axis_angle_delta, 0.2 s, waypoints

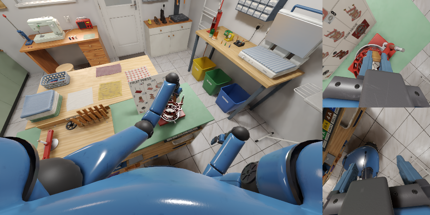R 300 -400 950, 0 0 -100, -34 -94 0, 94. L 636 -103 1077, 28 -20 -94, -58 -81 0, 21. Base. Camera 101 1 1704, 56 1 -83, 1 -100 0

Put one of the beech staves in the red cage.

left position: 0.0 0.0 -3.0; rotation: -0.23 -0.97 0.06 0.1; gripper: 0.0
base: 0.0 0.0 0.0
